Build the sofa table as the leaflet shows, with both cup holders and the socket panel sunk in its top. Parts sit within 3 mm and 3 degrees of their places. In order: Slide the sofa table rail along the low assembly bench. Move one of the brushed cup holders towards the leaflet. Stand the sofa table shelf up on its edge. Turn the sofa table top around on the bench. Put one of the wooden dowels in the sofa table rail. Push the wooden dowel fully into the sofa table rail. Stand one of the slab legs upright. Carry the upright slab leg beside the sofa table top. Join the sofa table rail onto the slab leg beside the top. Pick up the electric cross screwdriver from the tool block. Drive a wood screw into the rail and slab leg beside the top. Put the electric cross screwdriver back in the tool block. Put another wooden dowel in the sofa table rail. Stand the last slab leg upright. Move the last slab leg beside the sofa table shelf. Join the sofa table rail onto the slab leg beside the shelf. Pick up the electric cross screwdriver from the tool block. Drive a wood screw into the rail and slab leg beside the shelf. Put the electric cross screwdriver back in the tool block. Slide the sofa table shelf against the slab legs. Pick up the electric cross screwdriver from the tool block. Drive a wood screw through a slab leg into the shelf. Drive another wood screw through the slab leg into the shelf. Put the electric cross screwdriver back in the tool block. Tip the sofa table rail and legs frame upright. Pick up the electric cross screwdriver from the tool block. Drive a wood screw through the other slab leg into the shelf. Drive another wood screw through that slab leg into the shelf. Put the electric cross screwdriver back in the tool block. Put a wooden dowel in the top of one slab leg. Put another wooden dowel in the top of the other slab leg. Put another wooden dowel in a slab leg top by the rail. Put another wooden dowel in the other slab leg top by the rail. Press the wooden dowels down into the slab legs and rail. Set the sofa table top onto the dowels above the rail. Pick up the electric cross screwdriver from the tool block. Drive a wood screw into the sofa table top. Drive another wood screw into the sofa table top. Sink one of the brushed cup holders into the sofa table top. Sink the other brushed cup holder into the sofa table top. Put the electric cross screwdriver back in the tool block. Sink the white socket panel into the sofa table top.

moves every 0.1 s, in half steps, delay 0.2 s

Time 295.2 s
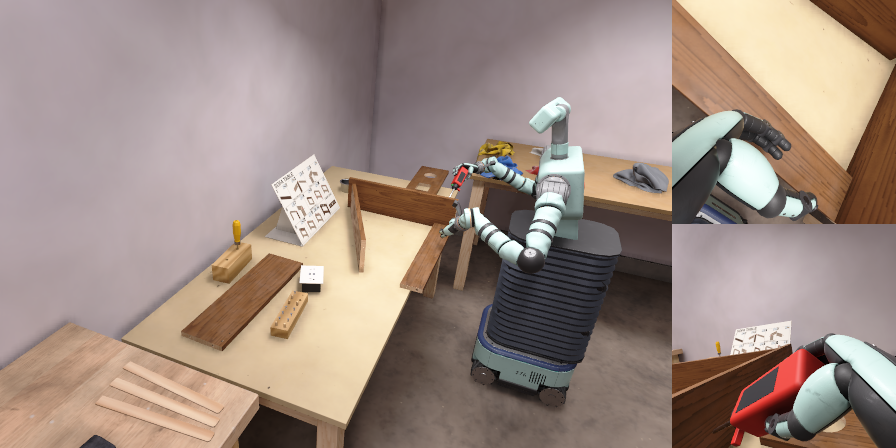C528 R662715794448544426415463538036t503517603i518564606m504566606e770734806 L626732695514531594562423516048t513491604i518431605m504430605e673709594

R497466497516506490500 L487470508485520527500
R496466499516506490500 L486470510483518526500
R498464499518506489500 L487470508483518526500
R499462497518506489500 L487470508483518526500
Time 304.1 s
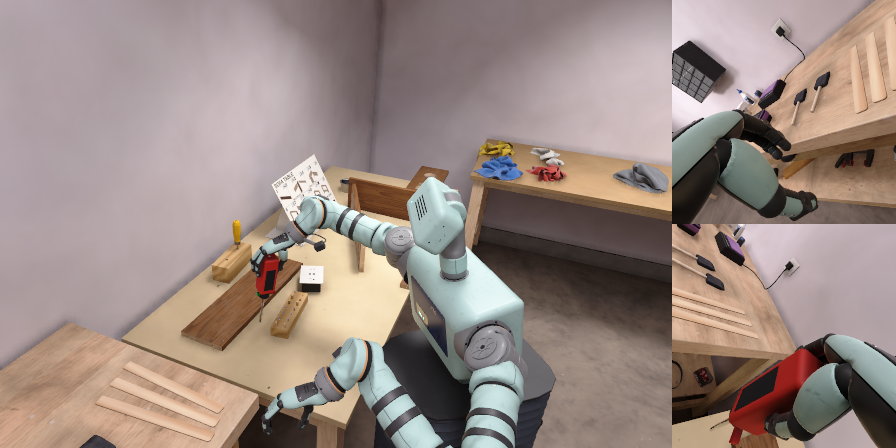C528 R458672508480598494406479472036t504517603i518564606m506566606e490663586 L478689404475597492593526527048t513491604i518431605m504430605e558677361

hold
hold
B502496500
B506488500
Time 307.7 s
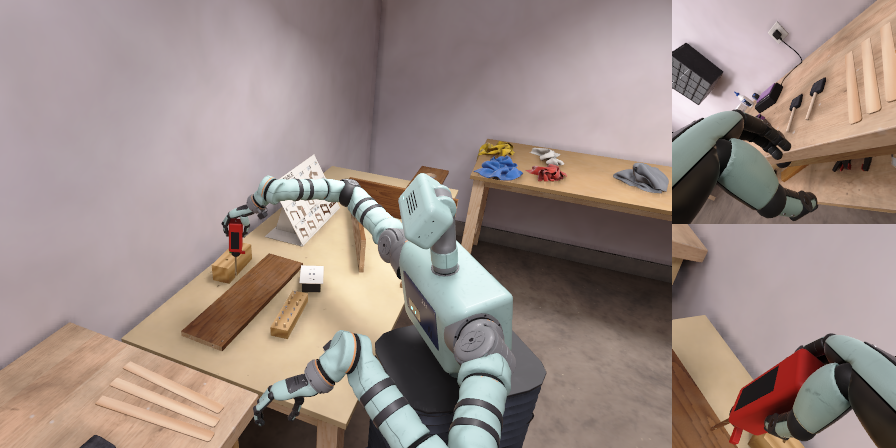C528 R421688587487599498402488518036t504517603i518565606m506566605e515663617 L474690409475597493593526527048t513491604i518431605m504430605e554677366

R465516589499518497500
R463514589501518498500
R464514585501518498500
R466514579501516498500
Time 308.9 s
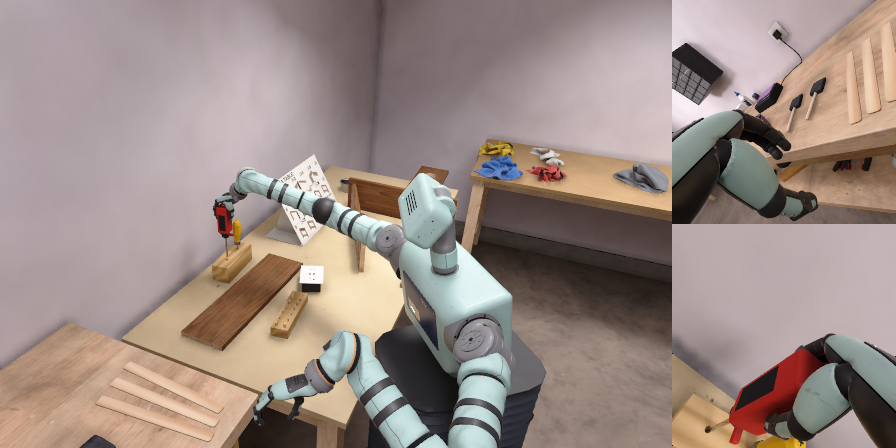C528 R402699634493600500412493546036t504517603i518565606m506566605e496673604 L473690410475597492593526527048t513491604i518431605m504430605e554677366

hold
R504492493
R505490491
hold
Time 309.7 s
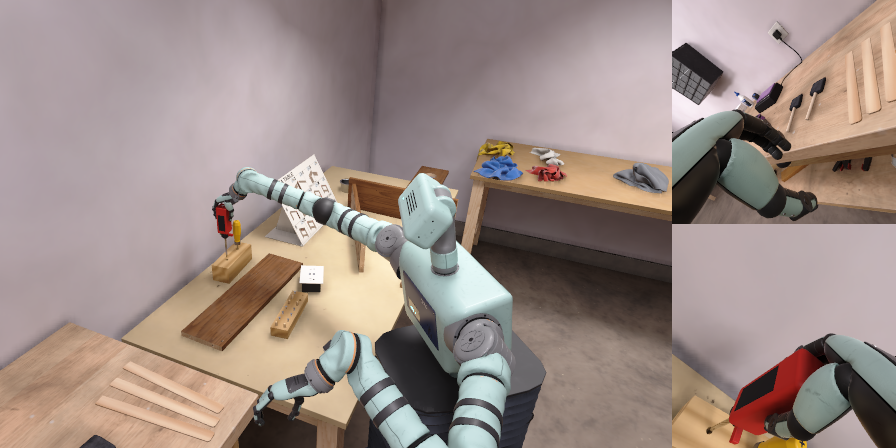C528 R402699633492600500412493546036t504517603i518565606m506567605e496674604 L473690410475597492593526527048t513491604i518431605m504430605e554677366

R502502501498502499500
R501508503499502497500
R502512501501502498500
R504514499
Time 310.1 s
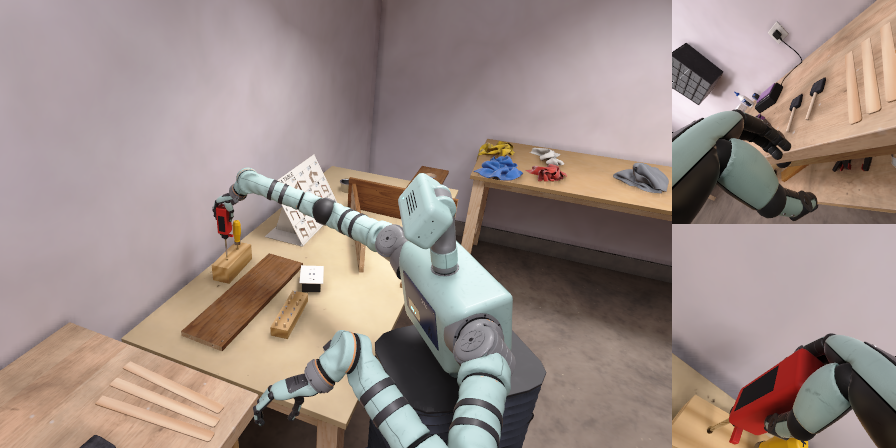C528 R402700633493600500412494547036t504517603i518565606m506567605e496674604 L474689410475597492593526527048t513491604i518431605m504430605e554677366

R504514499
R504520499
R505528497
R503542497
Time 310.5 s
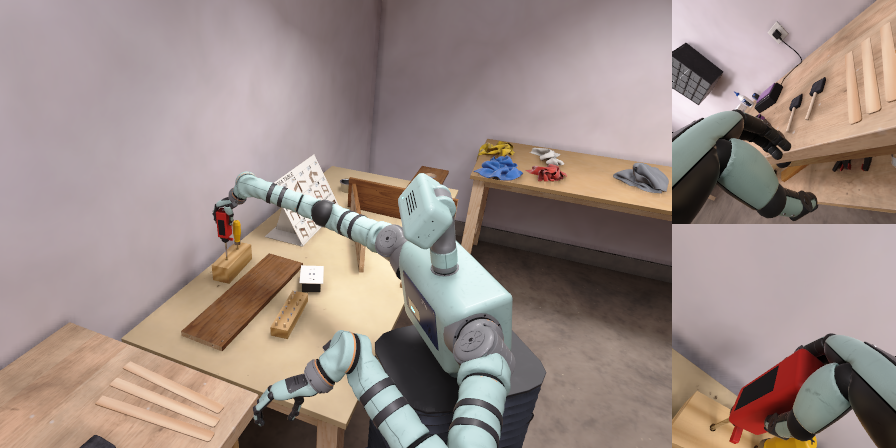C528 R401704633494600500412494548036t504517603i518565606m506567605e495675603 L473690410475597492593526527048t513491604i518431605m504430605e554677366

R500558500t511524494i499496500m498485498
R497554503
R502526501
R508506496t503525493m500487497
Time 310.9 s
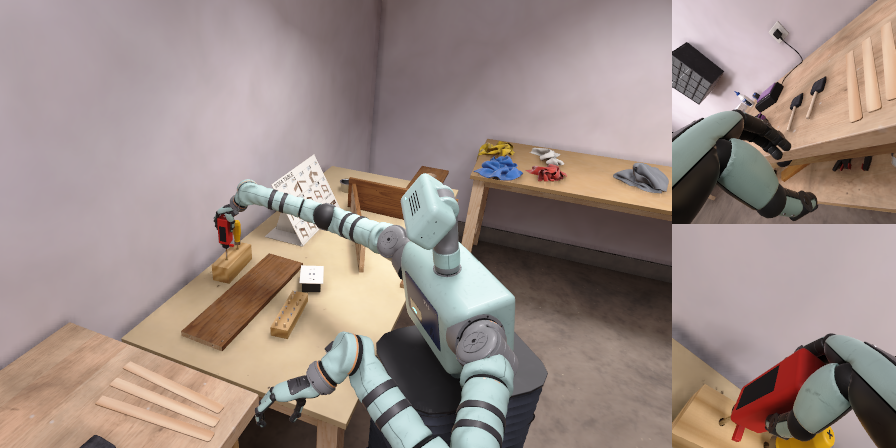C528 R402713633494600500412494548036t505517603i518566606m505567605e496680604 L474690409475597493593526527048t513491604i518431605m504430605e554677366

R508498496t500525492
hold
Rt499525492
hold
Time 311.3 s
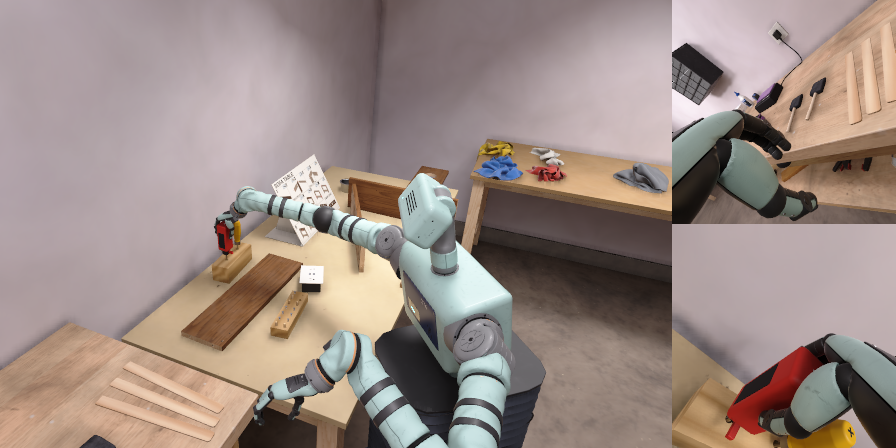C528 R402718633494600500412495548037t509517604i518566606m504566606e496682604 L474689409475597492593526527048t513491604i518431605m504430605e554677366

Rt500524493
R505492497
hold
Rt501523493i500495499m500486496
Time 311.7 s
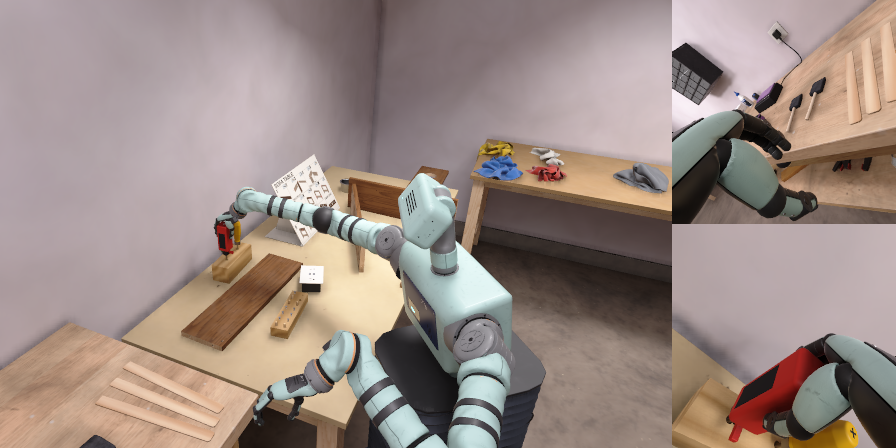C528 R401718633494600500412495548036t505517603i518566606m504567606e496682604 L473690410475597492593526527048t513491604i518431605m504430605e554677366

R504492499
hold
hold
R505494497t502517496i500497500m500489498
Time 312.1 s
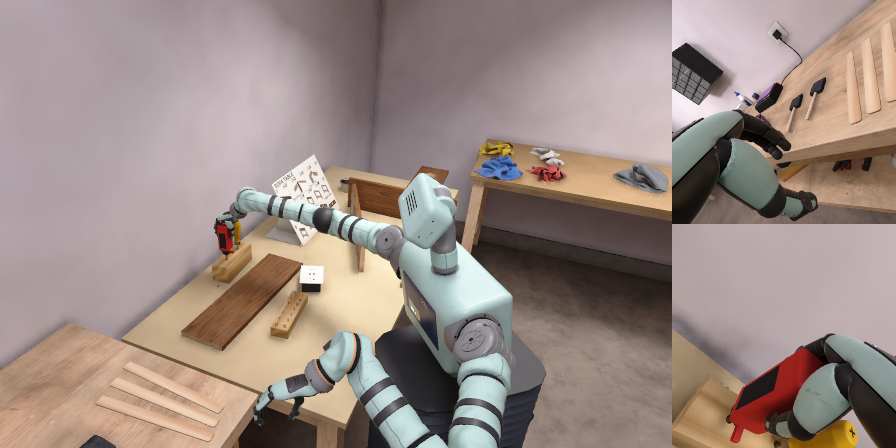C528 R401718634494600500412495548036t503518603i518565606m505567606e496682604 L473690410475597492593526527048t513491604i518431605m504430605e554677366

Rt501506499i500499500m500496499
Rt500499500i500501500m500501500
Rt500499500i500501500
Rt500499500i500502500m500502500
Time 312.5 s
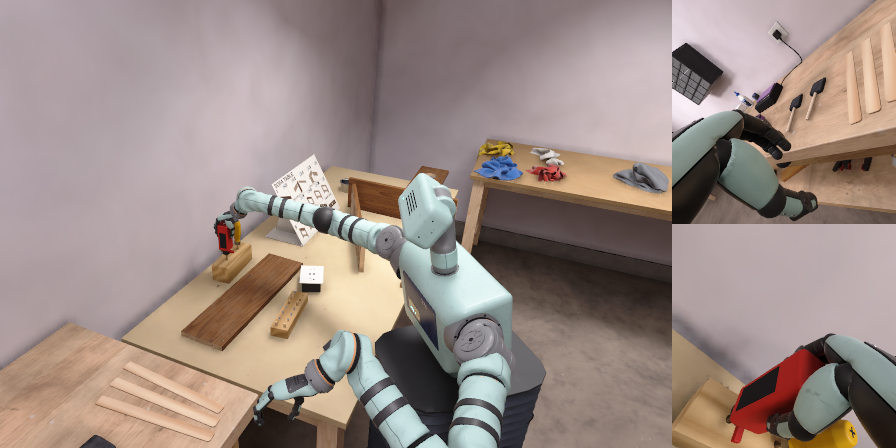C528 R401718634494600500412495548037t502517603i518566606m505568606e497682604 L473689410475597492593526527048t513491604i518431605m504430605e554677366

Rt500498500i500503500m500502500
Rt502493500i500505500m500505500
Rt506488501i500509500m499510500
Rt508484501i500513499m499514499
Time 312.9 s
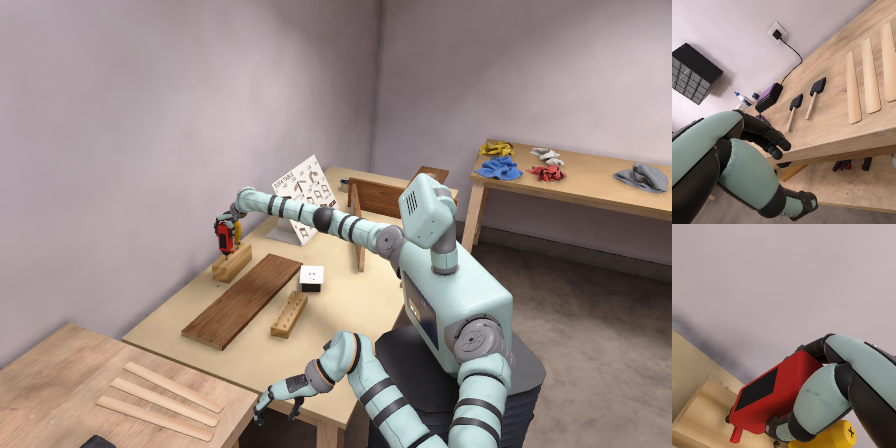C528 R402718633494600500412494548041t502515603i518568606m505570606e497682604 L474689409475597492593526527048t513491604i518431605m504430605e554677366

Rt507488501m499510499
Rt505493500m499504499
Rm499499500
Rm499498500
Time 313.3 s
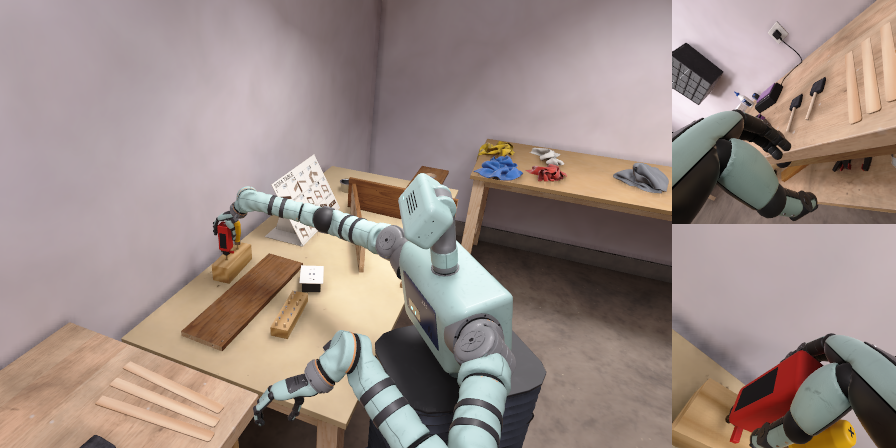C528 R402718634494600500412494548070t509500604i518580606m505583605e496682604 L474690409475597492593526527048t513491604i518431605m504430605e554677366

hold
R504496499
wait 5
R503496499
hold
hold
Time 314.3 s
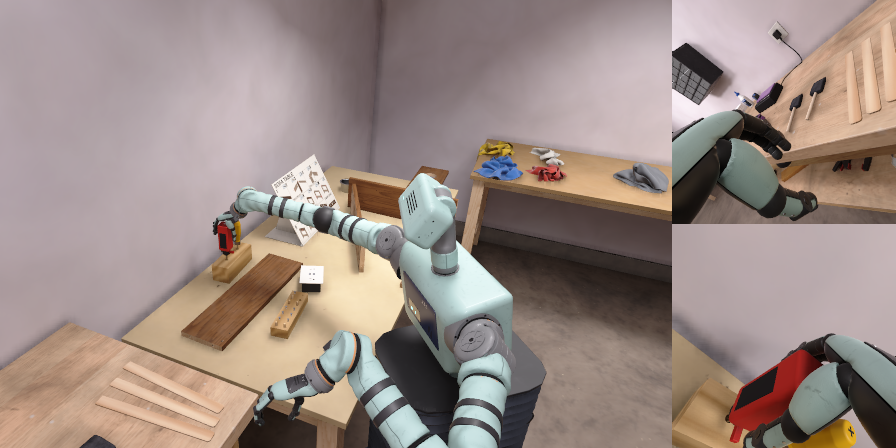C528 R402718634494600500412494548072t512497604i518582605m503582605e497682604 L474690409475597492593526527048t513491604i518431605m504430605e554677366

R503490497
R503480497
R504468499
R504456499
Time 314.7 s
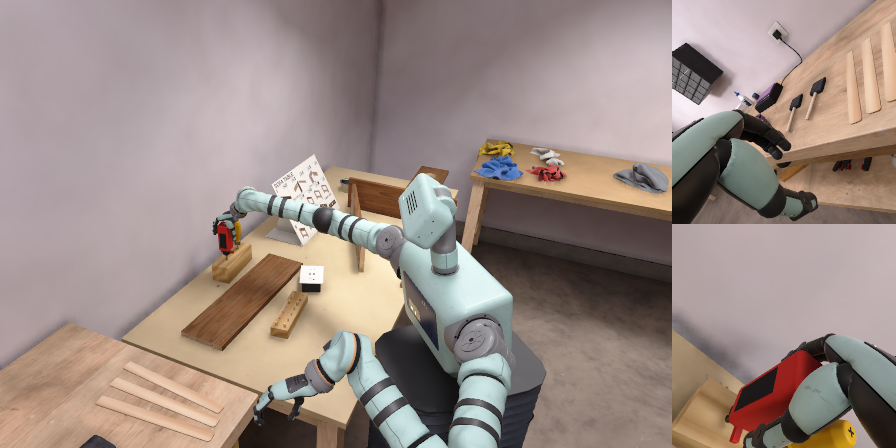C528 R401717634494600500412494548072t512497604i518582605m503582605e496681604 L474690409475597492593526527048t513491604i518431605m504430605e554677366

R509448497
R517444493
R524448491
R529456488
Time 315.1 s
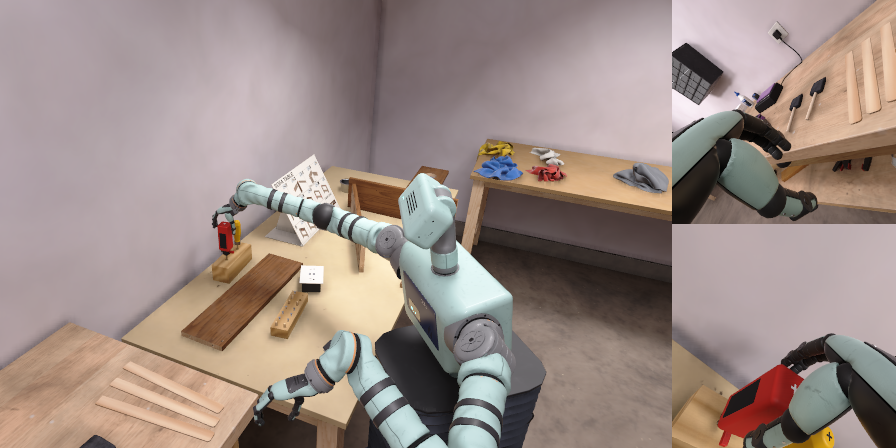C528 R402709633494600500412494548072t512497604i518582605m503582605e496678604 L473690409475597492593526527048t513491604i518431605m504430605e554677366

R529468488
R524478491
R514488494
hold
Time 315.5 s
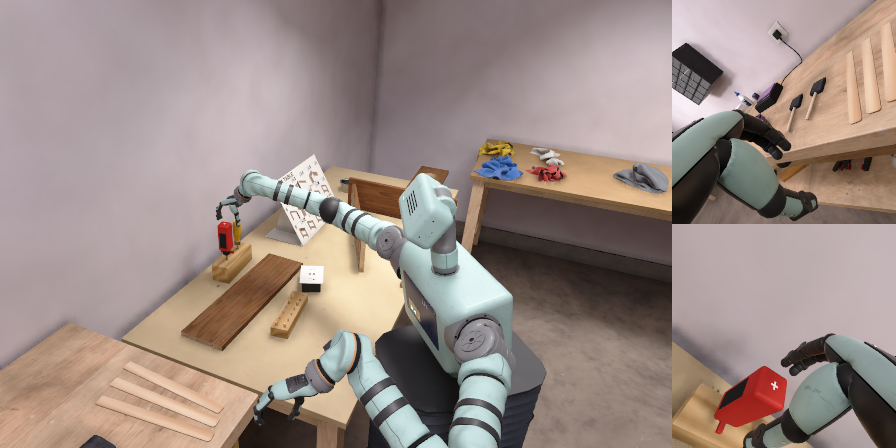C528 R407700631493600500412494548072t512497604i518582605m503582605e502675610 L474689409475597492593526527048t513491604i518431605m504430605e554677366

R503496497
hold
hold
R503494499e489522490
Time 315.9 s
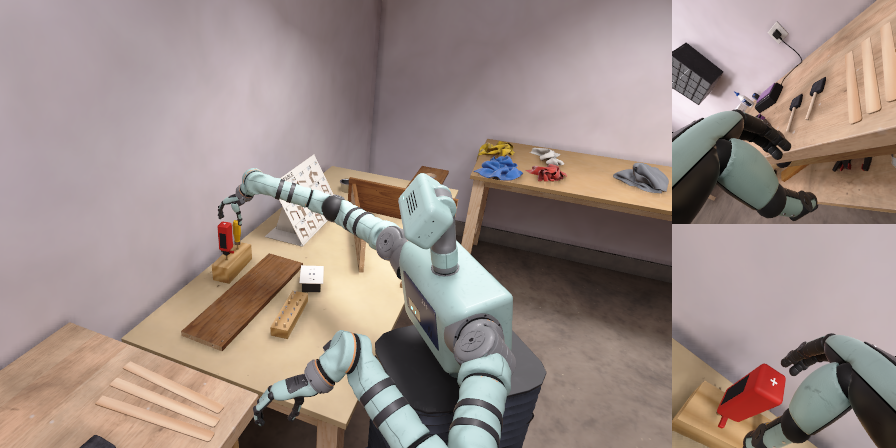C528 R408699631494600500412494548072t512497604i518582605m503582605e504674611 L473690409475597492593526527048t513491604i518431605m504430605e554677366

Re479542481
Re476548476
Re474546471
Re469544465
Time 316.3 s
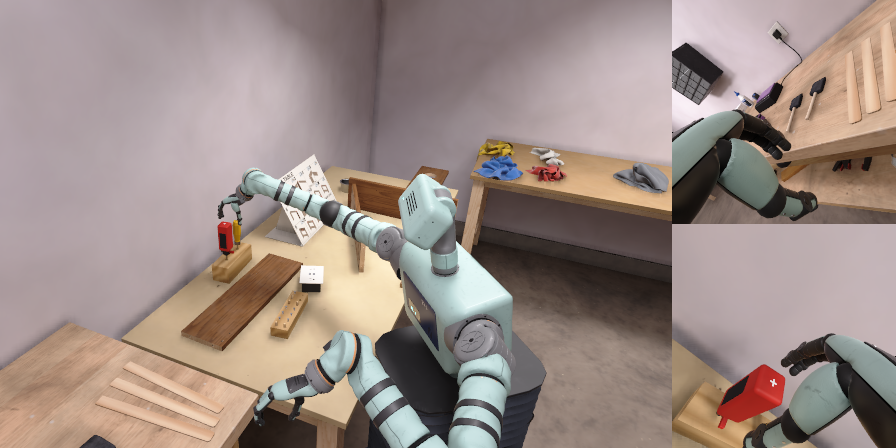C528 R408699631493600500412494548072t512497604i518582605m503582605e502679609 L474689409475597492593526527048t513491604i518431605m504430605e554677366

Re467538458
Re467532453
Re471522459
R503498497
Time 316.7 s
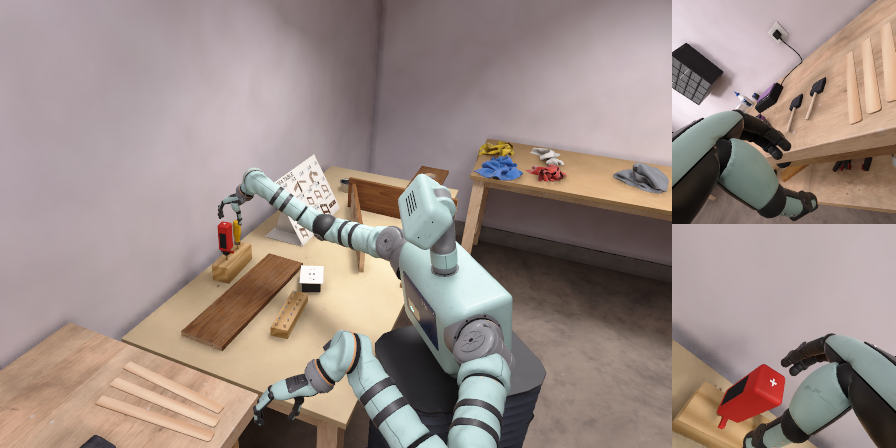C528 R408699631493600499412495547072t512497604i518582605m503582605e496688602 L474689409475597492593526527048t513491604i518431605m504430605e554677366

hold
hold
R507494490500498500500
R510492476499496502500
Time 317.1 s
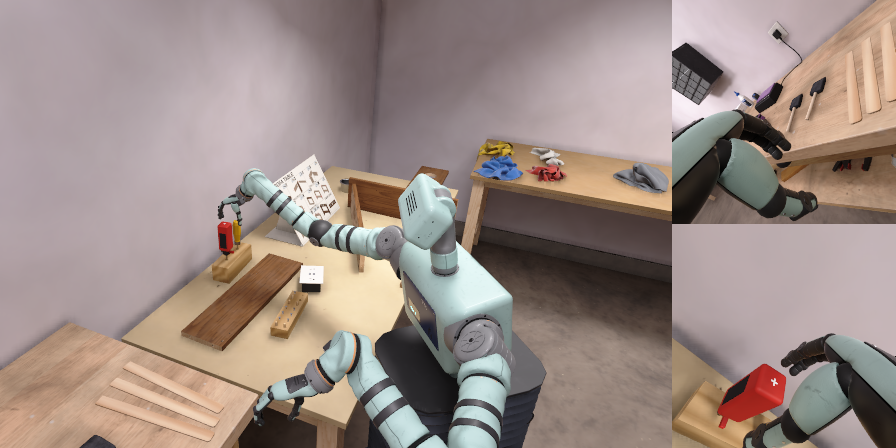C528 R408699631494600500412495548072t512497604i518582605m503582605e493691598 L474690409475597492593526527048t513491604i518431605m504430605e554677366

R515492459501492503500
R520492444501490503500
R524490426501486504500
R529488411501482504500
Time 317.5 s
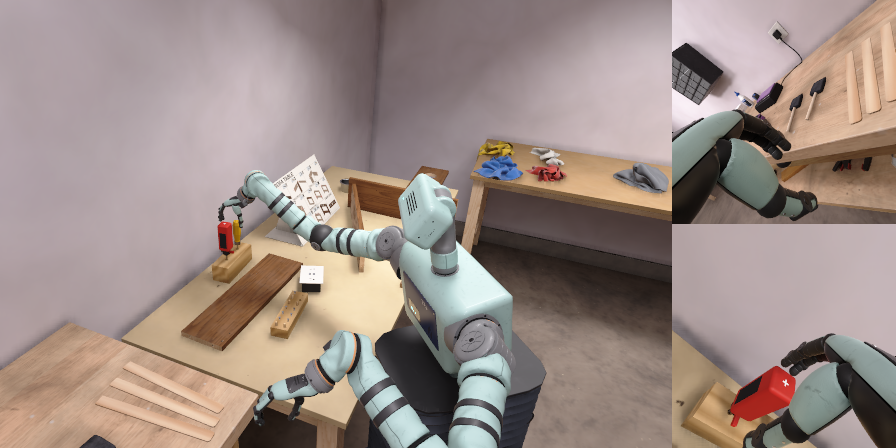C528 R411699624492600500410493544072t512497604i518582605m503582605e494695597 L474690409475597492593526527048t513491604i518431605m504430605e554677366

R531488403499482504500
R530488400499482504500
R530488400501480503500e493534462
R532488401501480503500
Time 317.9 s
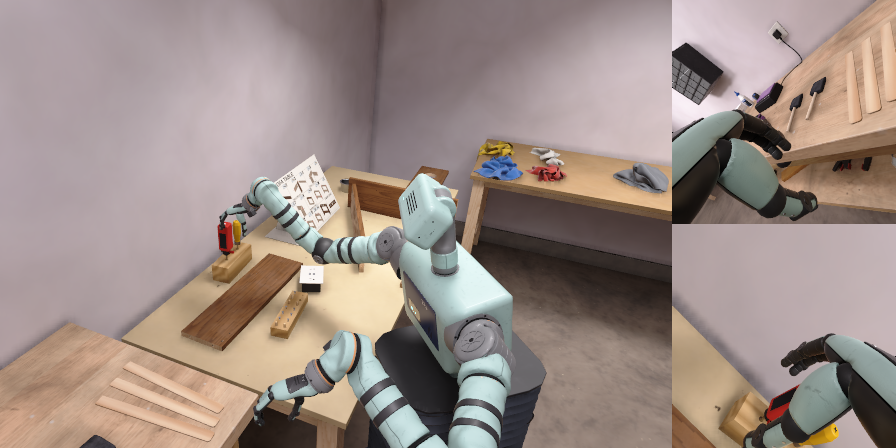C528 R416697604488599500406489532072t512497604i518582605m503582605e496706593 L474690409475597492593526527048t513491604i518431605m504430605e554677366

R533488399499480504500
R533488399499480504500
R532488401499480504500
R530488400499480504500
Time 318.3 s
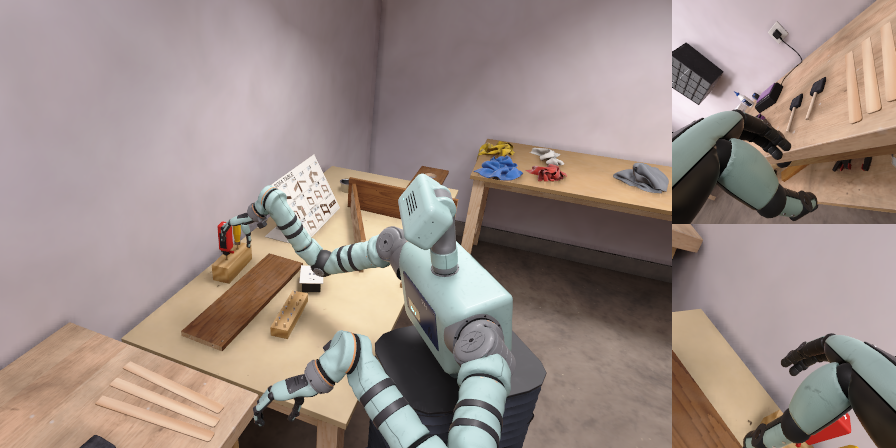C528 R423695582484599499403485518072t512497604i518582605m503582605e495713585 L474690409475597492593526527048t513491604i518431605m504430605e554677366

R530488400501480503500e489510463
R532488401501480503500e490502480
R533486399499480504500e492490504
R532488401499480504500e493478517
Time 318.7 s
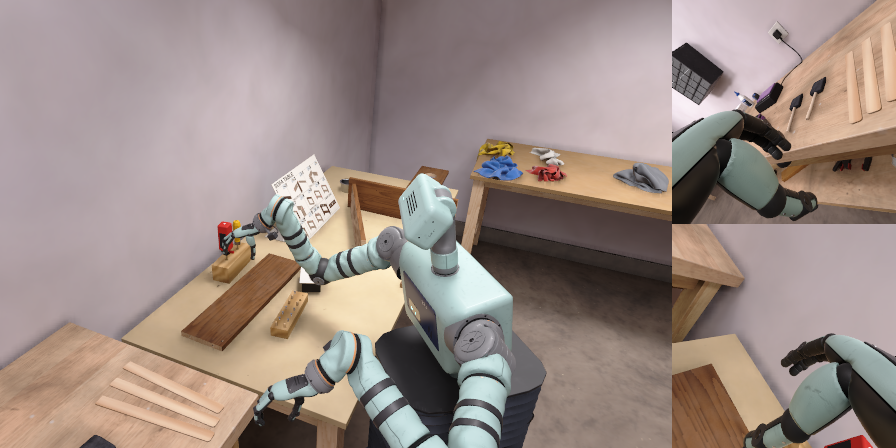C528 R429693560481598498402481503072t512497604i518582605m503582605e494717578 L474689409475597492593526527048t513491604i518431605m504430605e554677366

R531488403501480504500e487480502
R531488403499480504500e480488477
R532488401499480504500e478482478
R530488407499482504500e478474484
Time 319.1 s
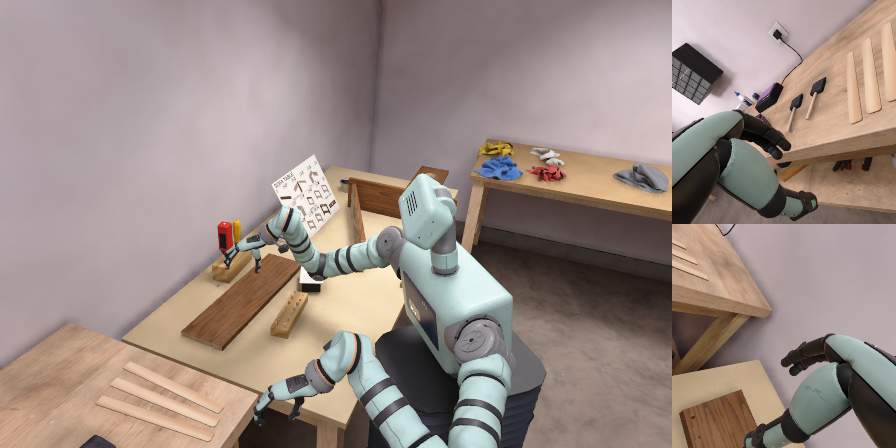C528 R436691539478597496403478489072t512497604i518582605m503582605e492713580 L474689409475597492593526527048t513491604i518431605m504430605e554677366

R525490422499484504500
R523492436499486502500
R517492453499490502500
R511494472499492502500
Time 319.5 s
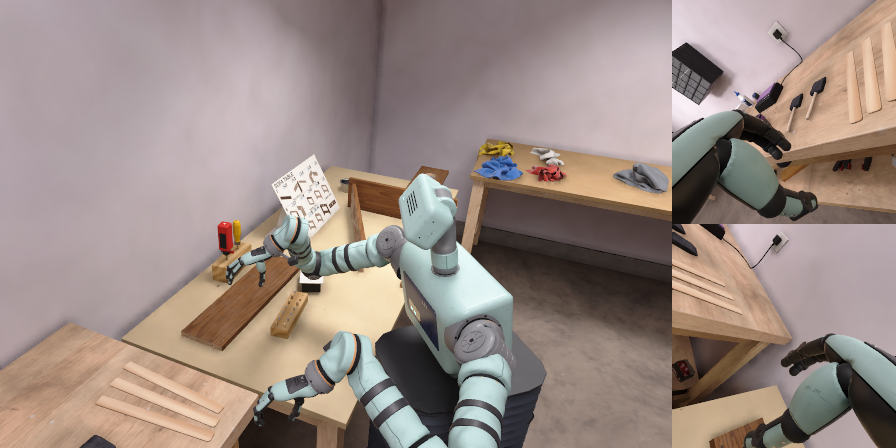C528 R441690520476597494406475477072t512497604i518582605m503582605e487709575 L474690409475597493593526527048t513491604i518431605m504430605e554677366

R506496487
hold
R504496501
hold
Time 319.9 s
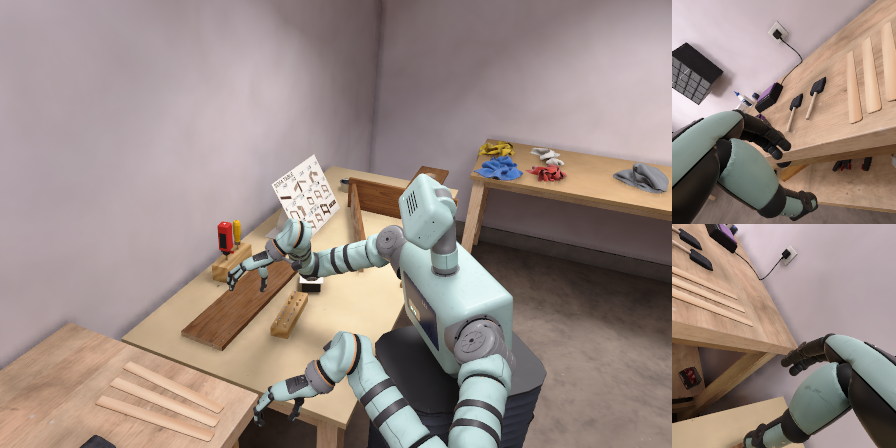C528 R443689514475597493407474473072t512497604i518582605m503582605e485708572 L474690409475597493593526527048t513491604i518431605m504430605e554677366

hold
B498495494
B494487484
B489478474
B484470464
B480463455
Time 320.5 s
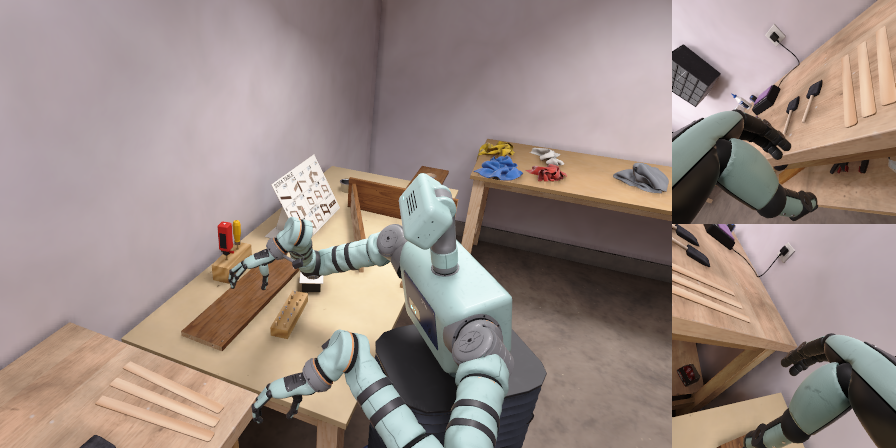C528 R444689519475597494407474475072t512497604i518582605m503582605e487708577 L472690413475597494593526525048t513491604i518431605m504430605e551677370

B476456447
B473451441
B471447436
B469444431
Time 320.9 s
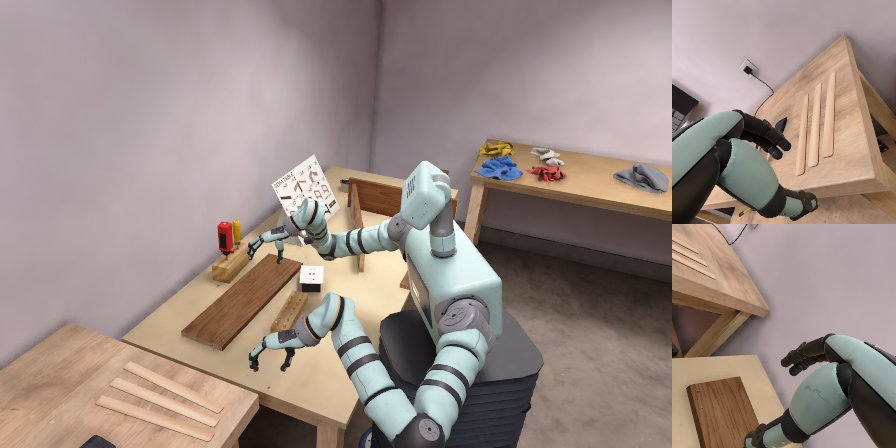C528 R452689557474597497404474488072t512497604i518582605m503582605e503708608 L466690449474597497596526512048t513491604i518431605m504430605e538677394

B468443429
B468443430
B468444432
B470446435
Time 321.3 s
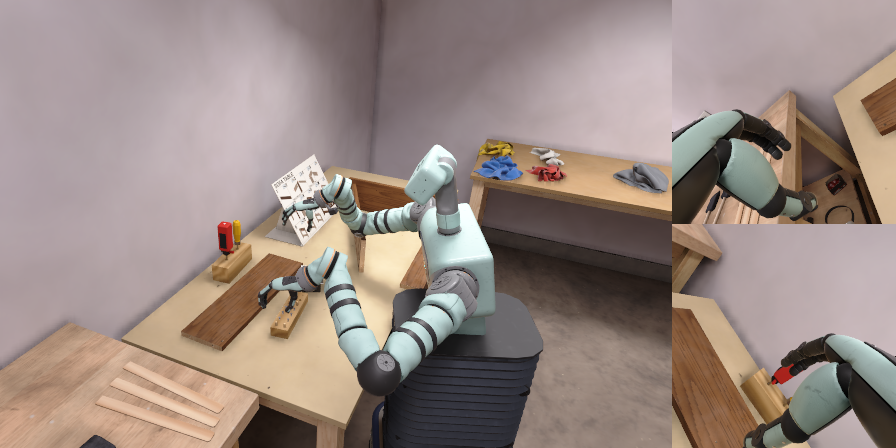C528 R474689612474597502404474508072t512497604i518582605m503582605e535708651 L465690503474597502596526492048t513491604i518431605m504430605e525677434

B473450439
B476456446
B479463454
B484470464
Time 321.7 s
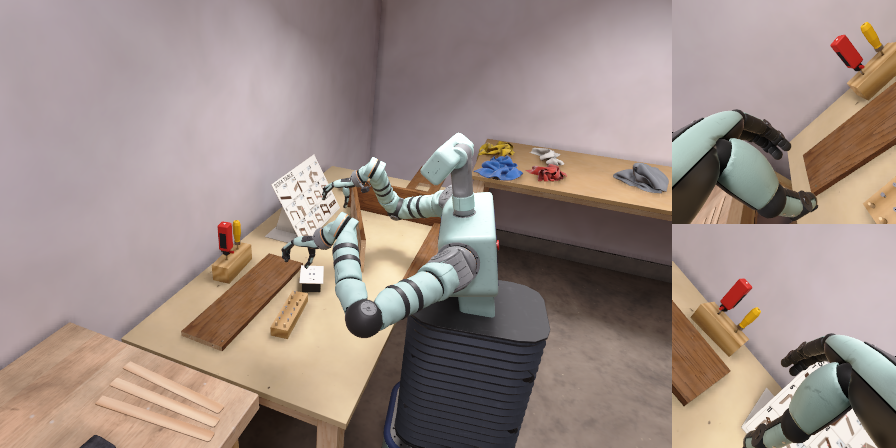C528 R507689660475597507408474528072t512497604i518582605m503582605e574708685 L476689555475597507593526472048t513491604i518431605m504430605e520677474

B489478474
B493487484
B497495493
hold
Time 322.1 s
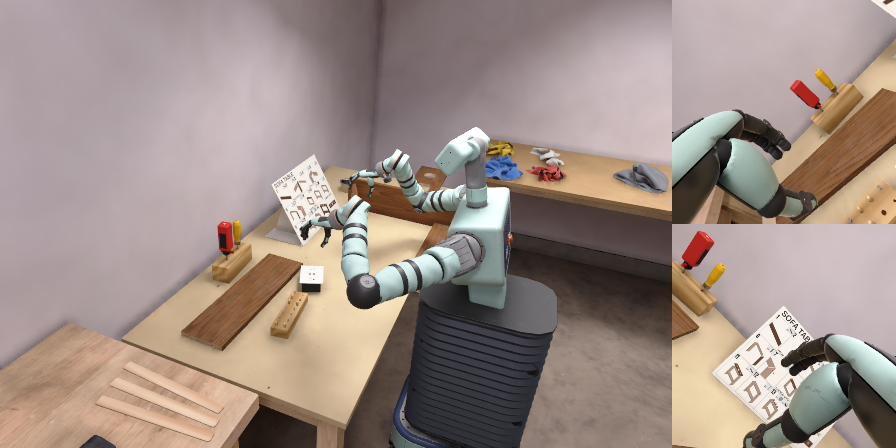C528 R530689683476597510411474538072t512497604i518582605m503582605e599708700 L487689583476597510589526462048t513491604i518431605m504430605e521677498

hold
hold
R506496502
hold
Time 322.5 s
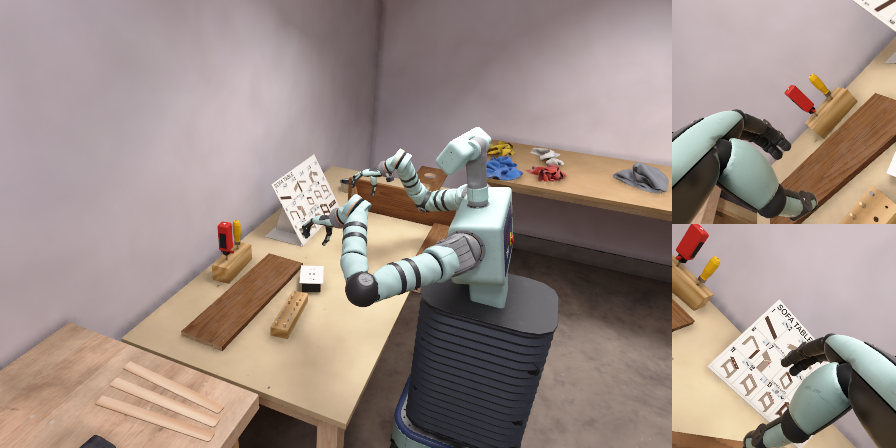C528 R532689685476597511412474539072t512497604i518582605m503582605e602708702 L487690585476597510588526461048t513491604i518431605m504430605e521677500

hold
hold
L498508499500504500500t500496500i500503500m500503500
L494522500498508499500t500490500i500509500m500509500
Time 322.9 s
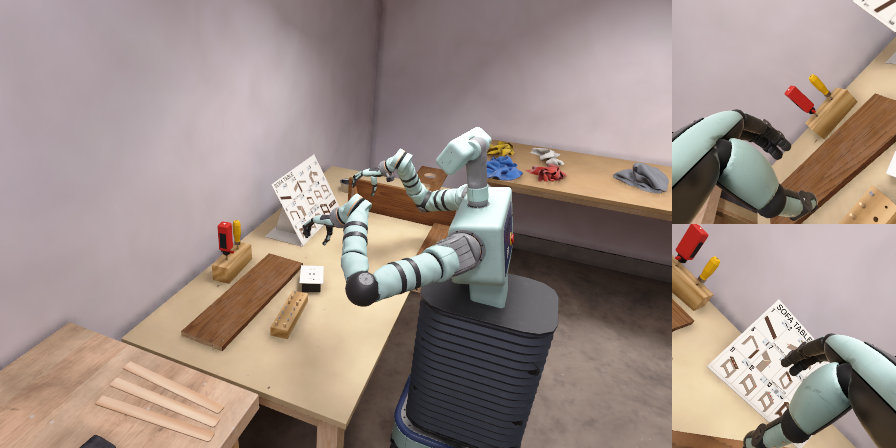C528 R532689685476597510412474540072t512497604i518582605m503582605e602708702 L488689585476597510588526461048t513491604i518431605m504430605e521677500

L487542500499514497500t500487500i500512500m500512500
L480558502499522497500t500489500i500511500m500511500
L472576502497528497500t500496499i500503499m500501499
L468590502497532497500t501482495i499512497m500506498
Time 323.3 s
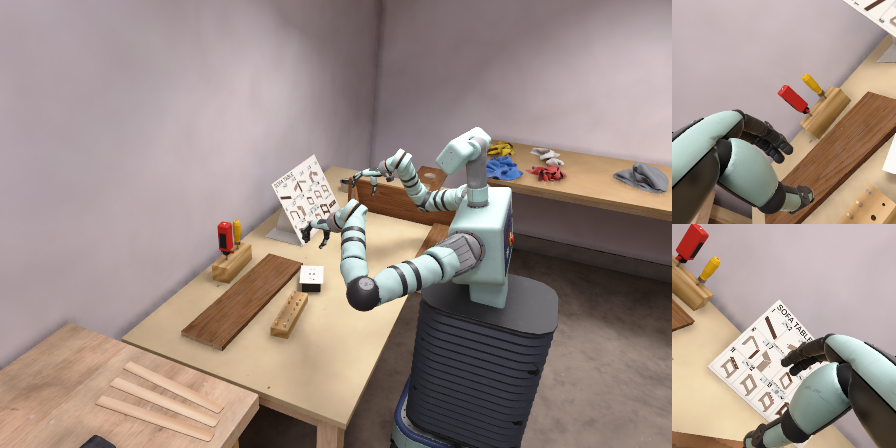C528 R532689685476597510412474539072t512497604i518582605m503582605e602708702 L486695585478597511586525455032t513483604i518439605m504438605e522681498

L465598503497534497500t499499500i500502500m500503500
L465600503497534497500t500500501m500500501
L465598503497534497500t501487495i500509497m500505498
L467594504499532497500t500503501i500499501m500500501
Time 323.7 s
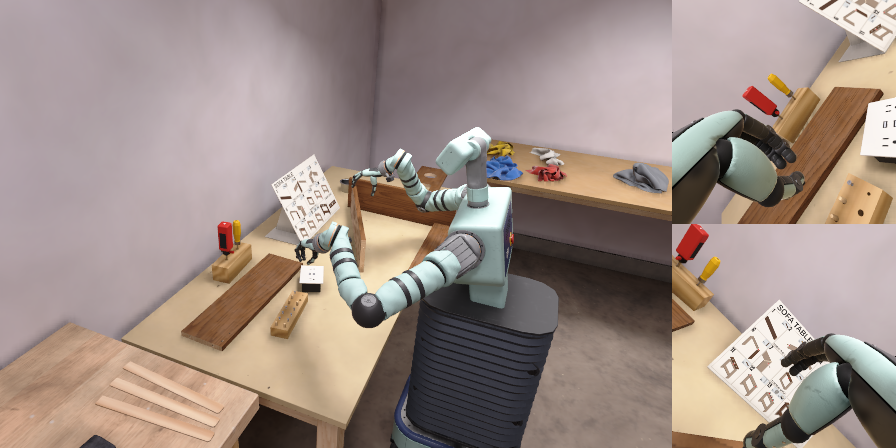C528 R532689685476597511412474539072t512497604i518582605m503582605e602708702 L478715586484598513573520435011t513470602i517449604m504445604e526693496

L472584503499528497500t500495498i500503499m500503499
L476566503499524497500t499509503i500494502m500498501
L485546501499516497500i500496501
L491526501498510499500
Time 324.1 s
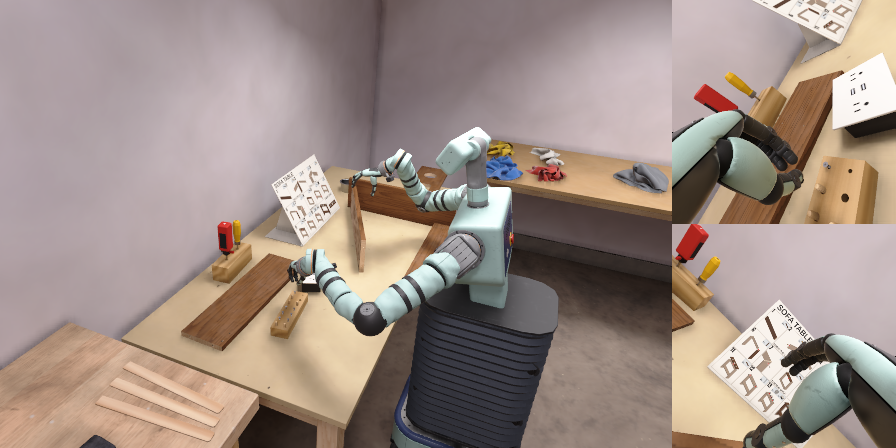C528 R532689685476597511412474539072t512497604i518582605m503582605e602708702 L471737587490599514556517419009t513470603i518450604m504446605e528701500

L497510501t500503501
L502500501
hold
hold
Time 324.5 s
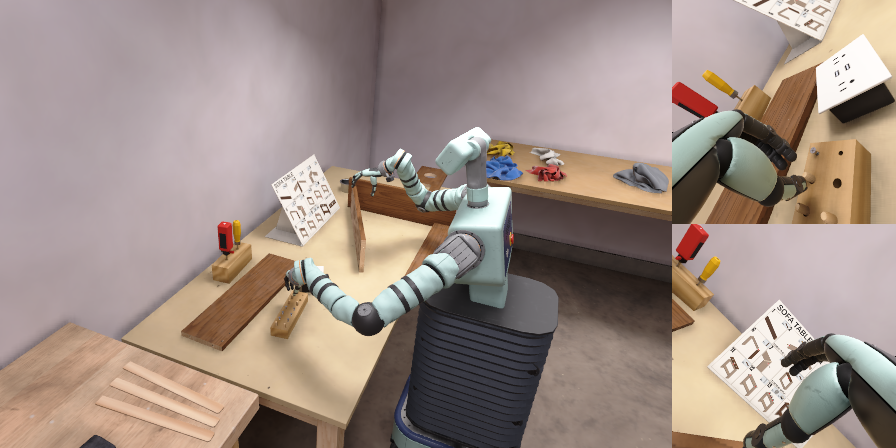C528 R532689685476597511412474539072t512497604i518582605m503582605e602708702 L468744587493599514548515414017t513475604i518446605m504445605e527704503

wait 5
L504502501
L504508501
L502512501
L502516501
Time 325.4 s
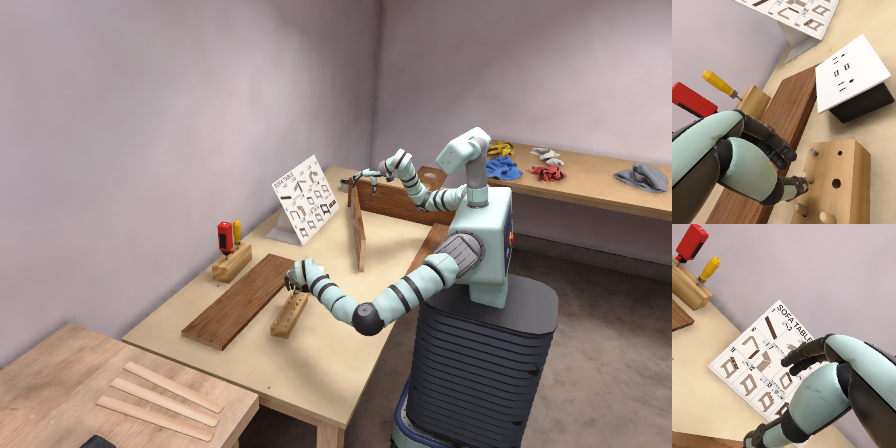C528 R532689685476597511412474539072t512497604i518582605m503582605e602708702 L468745587492599513548515414018t513476605i518446605m504445605e527704503

L503516499
L501514498
L502508501
L502504501
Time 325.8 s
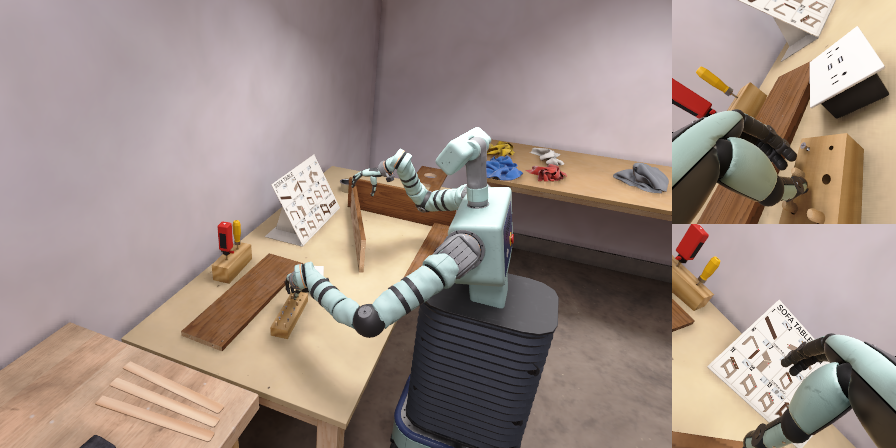C528 R532689685476597511412474539072t512497604i518582605m503582605e602708702 L468749587492599513548515414018t513476605i518446605m504445605e528706504

hold
hold
hold
Lt500494500i500505500m500504500
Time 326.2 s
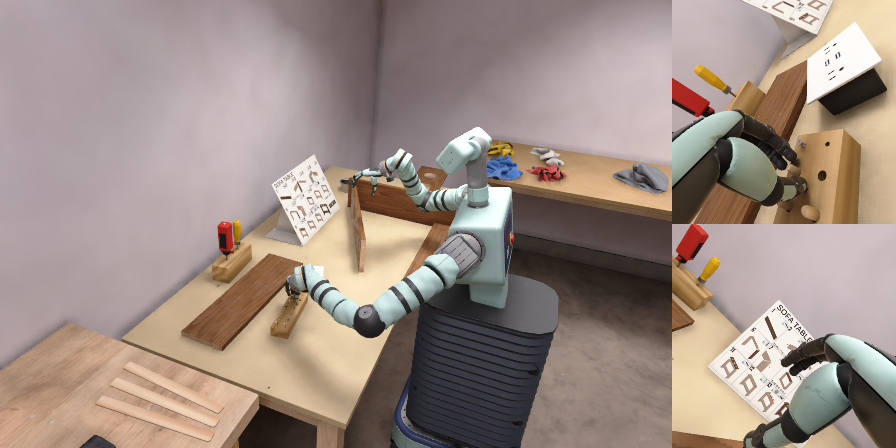C528 R532689685476597511412474539072t512497604i518582605m503582605e602708702 L468750587492599513548516414018t512476605i518446605m504445605e528707504

hold
Lt500494500i500505500m500504500
Lt500494500i500505500m500504500
Lt500495500i500505500m500504500
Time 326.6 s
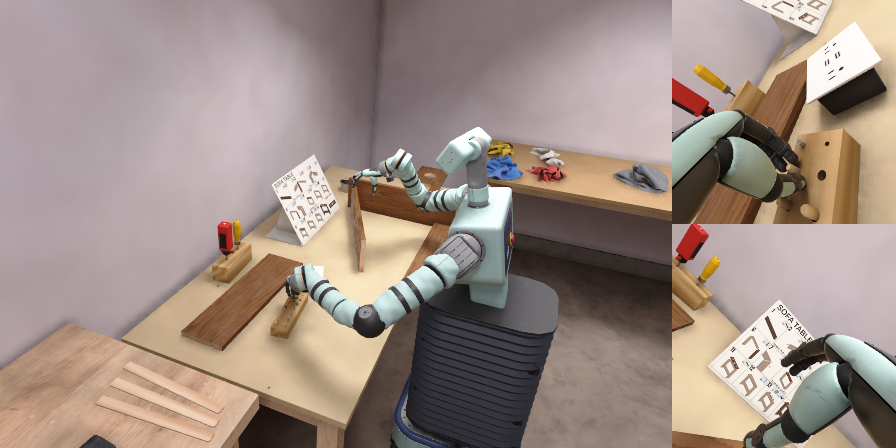C528 R532689685476597511412474539072t512497604i518582605m503582605e602708701 L468750587492599513548515414010t512472605i518450605m504449605e528707504

Lt500494500i500506500m500504500
Lt500495499i500505499m500505500
Li500502499m500500499
Lt501492497i499503498m500501499
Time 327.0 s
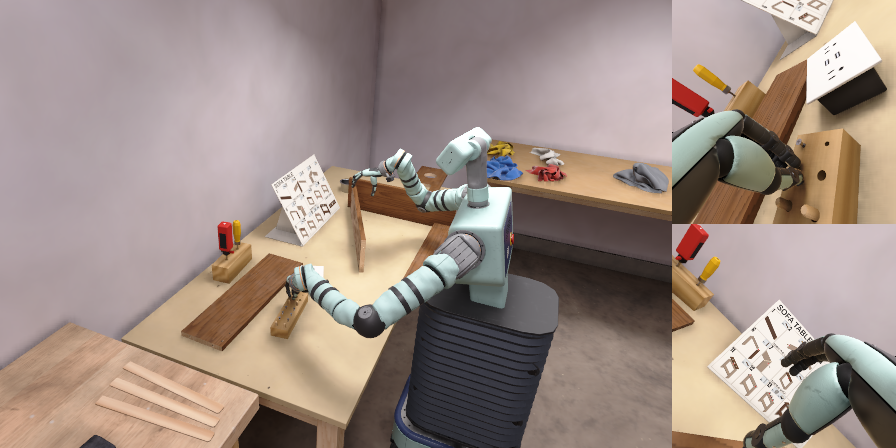C528 R532689685476597511412474539072t512497604i518582605m503582605e602708701 L468750587492599513548515414001t512467605i518455606m504452605e528707504

Lt501489496i499504498m500502498
Lt501491496m500504498
Lt501492497i500504499m500506498
Lt500494498i500502500
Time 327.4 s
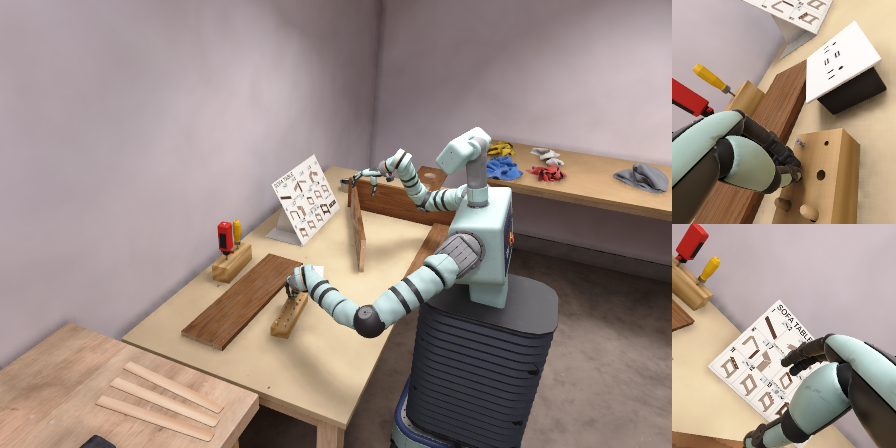C528 R532689685476597511412474539072t512497604i518582605m503582605e602708702 L468751587492599513548515414000t513464604i517458604m503451605e528707504

Lt500496499i500501500m501505498
hold
L503496499t500495498
L503492499t500494498
